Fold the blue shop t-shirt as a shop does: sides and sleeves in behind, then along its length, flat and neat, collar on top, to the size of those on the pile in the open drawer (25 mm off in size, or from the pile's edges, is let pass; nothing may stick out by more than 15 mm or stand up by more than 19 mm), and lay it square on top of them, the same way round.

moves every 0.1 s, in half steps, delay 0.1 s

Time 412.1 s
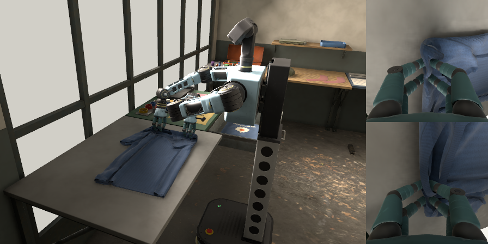C524 R466688641490596475464473411001t518489628i519506628m481510629r481493628e538610683 L511688622490596475464473411002t518510629i519492628m481491629r481509629e497625563

R504502505507500497500t500502499i500497497m500493496r500504497 L505502503507500497500t500498499i500505498m500506497r500495497
R504500505509500497500t500491503i500514503m500510502r500487503 L504502505509500497500t500510502i500488503m500489502r500511502
R504498505511500495500t500489503i500515503m500512502r500486503 L504500505511500495500t500510502i500487503m500488502r500512502
R506498506512500496500t500485502i500520503m500517502r500481503 L504500505511500495500t500515502i500481502m500482502r500518502
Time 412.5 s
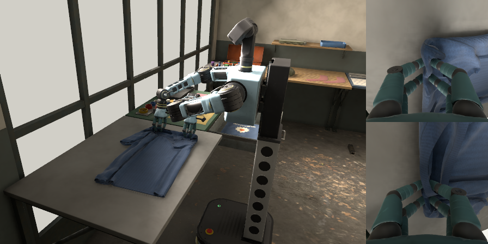C524 R466688642491597478463476410012t519484630i519512629m481514630r481487629e538609683 L512688623491597478463476410012t518516630i519487630m481486630r481513629e496625562

R506498506512500496500t500493500i500510501m500509501r500490501 L504498505512500496500t500507501i500491501m500491501r500511501
R506498506512500496500t500494500i500508500m500508500r500492500 L504498505512500496500t500507500i500492500m500492500r500509500
R504498505512500496500t500496500i500505500m500506500r500495500 L504498508513500495500t500505500i500495500m500495500r500505500
R504498505513500495500t500495500i500505500m500506500r500495500 L504500508513500495500t500505500i500494500m500494500r500505500
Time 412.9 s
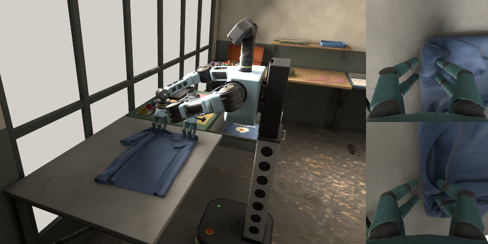C524 R467688644493598484463482409037t519473631i519527631m481527631r481473631e537608681 L512688624493599484463483409037t518527631i519474631m481474631r481527631e495626560

R506498506513500495500t500495500i500505500m500505500r500495500 L504500508512500496500t500505500i500494500m500495500r500505500
R504498508513500495500t500495500i500505500m500505500r500495500 L504498505512500496500t500505500i500494500m500495500r500505500
R504498508511500495500i500504500 L504498505511500495500i500496500
L505498503508500496500
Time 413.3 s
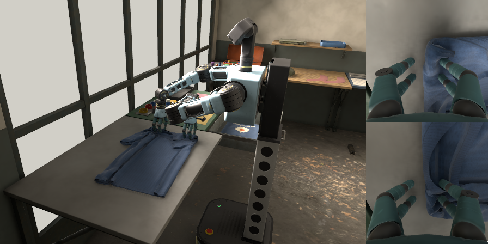C524 R467688645496599491462490408049t519467631i519532631m481533631r481467631e535607680 L513688626496599491463490408050t518533631i519467631m481468631r481533631e495627557

R502498501504500498500
R503498499503500499500
hold
hold
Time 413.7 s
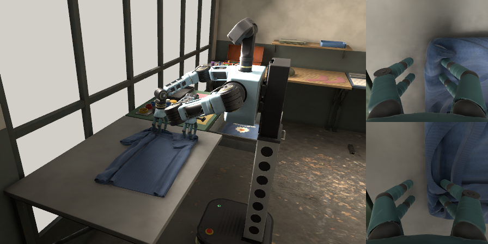C524 R467688645497600493462493408051t519466631i519534631m481534631r481466631e535607679 L513688626497600493462493408052t518534631i519466631m481467631r481534631e494627557

L501500498
hold
hold
hold
L499500497
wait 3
R501502498504500498500 L503500499506500499500
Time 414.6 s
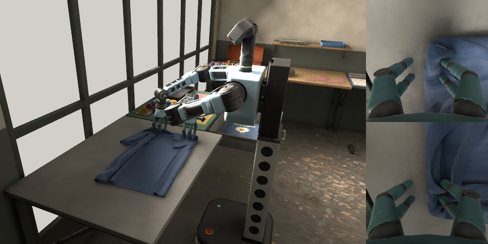C524 R467688645497600493462493408051t519466631i519534631m481534631r481466631e535607679 L513688626497600493462493408052t518534631i519466631m481467631r481534631e494627556

R501502498509500497500 L503500499509500497500
R501504498512500496500 L503502499512500496500
R501502498513500495500 L501502498513500495500
R502500501516500494500 L500502500516500494500
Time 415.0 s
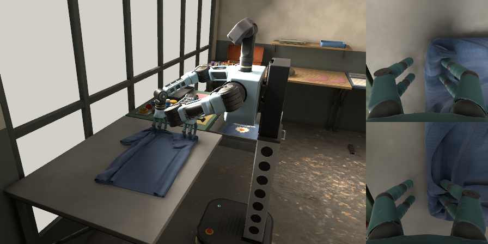C524 R467689646499600498462498407051t519466631i519534631m481534631r481466631e533607676 L513689626499600499462498407052t518534631i519466631m481467631r481534631e494628554

R503500502516500494500 L502500501516500494500
R506498506519500493500 L504500505519500493500e494502474
R508498510519500493500 L505498511519500493500
R509496516520500492500 L508498517520500492500
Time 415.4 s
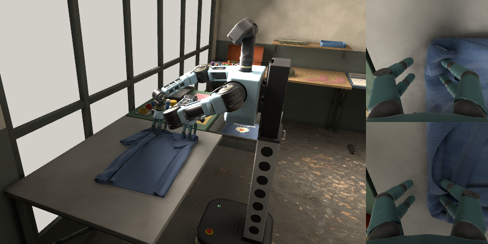C524 R468689647503600508462508408052t519466631i519534631m481534631r481466631e531606673 L513688627502600508462508408053t518535631i519466631m481467631r481535631e493628549

R510496524520500492500 L510498524520500492500r500499501
R511496529517500492500 L513500528518500491500t501499500
R515498532516500494500m500499500 L515502532517500492500
R515500534 L518502534513500495500
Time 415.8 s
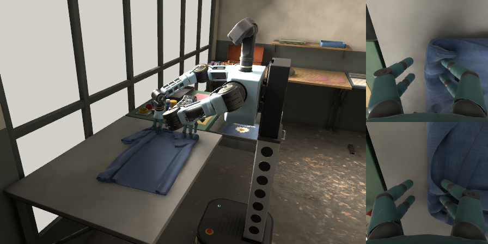C524 R469688651507598517463518409052t519466631i519534631m481535631r481466631e530605671 L515687631507598517463518409052t519535631i519466631m481467631r481535631e493629548

R517500536509500497500 L519504537511500495500
R518502538508500496500 L518504538508500496500t500499499
R518502541 L518506541508500496500r500499500
R518502541507500497500m500499501 L520506542
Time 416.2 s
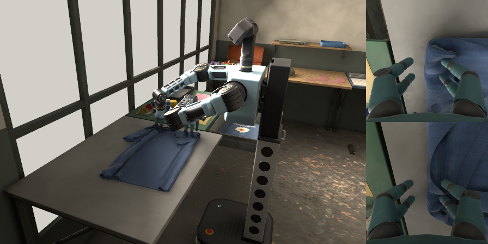C524 R472688656509597521463523410052t519466631i519534631m481534631r481466631e531604674 L517687637508597521463523410052t519534630i519466631m481467631r481534631e494630552

R519502544 L519506544507500497500t499499500r500499500
R518502541 L518504541t499499501
R518502541504500498500i500499500 L518504541r500500501
R518504538 L516504537504500498500t500500501
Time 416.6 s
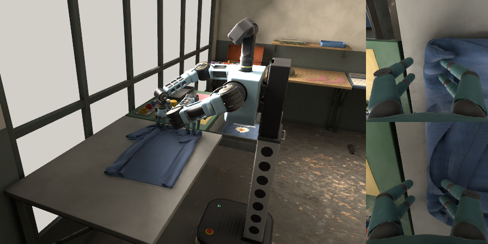C524 R474687662509597523463525410052t519466631i519534631m481534632r481466631e534603678 L520687643509597523463525410051t518533631i519466631m481467631r481533631e497631557

R517504536 L515504534
R515504532 L515504532r500501501
R514502529 L513506528t500501500
R512502525 L512504525
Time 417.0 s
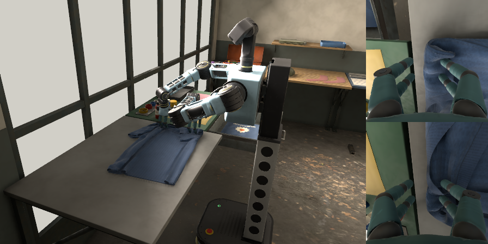C524 R476687667509597524464525410052t519466631i519534631m481534632r481466631e536602681 L522687648509597524464525410051t518533631i519466631m481467631r481533631e499631561

R512502522m500500499 L512504522
R509502518 L511504519r500501501
R508502517 L508504517
R507500512 L507504512
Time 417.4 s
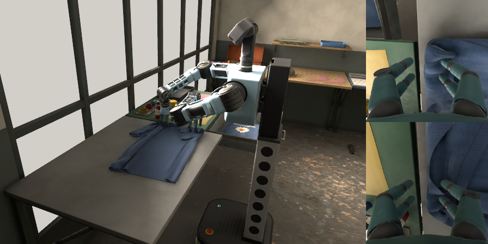C524 R478687671510597524464526410052t519466631i519534631m481534631r481466631e537602683 L523687652509597524464525410052t518534631i519466631m481467631r481534631e501631564

Lr500501500
Rm500500501 Lt501500500
hold
hold
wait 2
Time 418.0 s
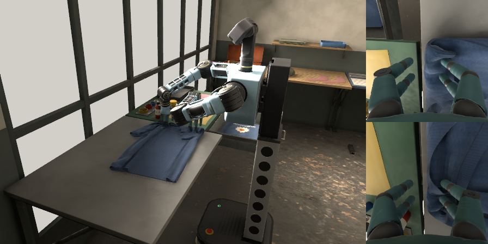C524 R478687672510597524464526410052t519466631i519534631m481534631r481466631e538602684 L523687652509597524464526410052t519534632i519466631m481467631r481534631e501631565

hold
Lt500500501
hold
Lr500499500
L503500499t499500500
R502498501 L501488498500500500500
R502492501 L501474496497500501500
R500488500499500502500 L498462492496500502500
R501486498i500500501 L498458489494500501500
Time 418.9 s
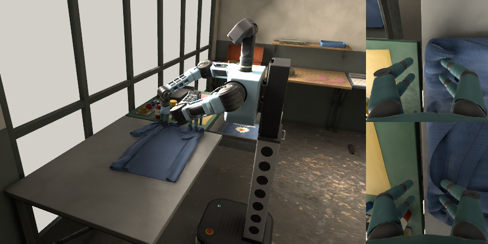C524 R478687672510597524464526410051t519466631i519534631m481534631r481466631e538601684 L523684652509597523464524410052t518534632i519466631m481467631r481534631e500629565

R502484497497500501500 L497458483494500501500
R502484497i500501500 L493464478493500503500
R501482498497500501500 L490468472493500503500
R501482498 L483472464493500503500
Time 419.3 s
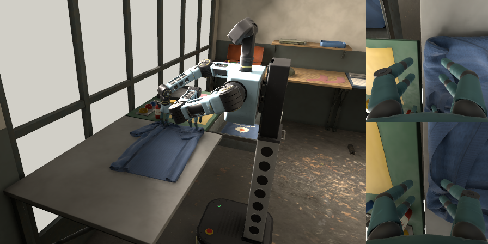C524 R478684672509597522464524410052t519466631i519534631m481534631r481466631e539600685 L522678649508598520463521409052t518534632i519466631m481467631r481534631e498627564

R501480498497500501500 L477472455493500503500
R501480496497500501500 L470474444493500503500e469480460
R501478496496500502500i500499500 L465476430493500503500e467482449
R502478497496500502500t500502500i500497500m500497500r500503500 L457478420493500503500
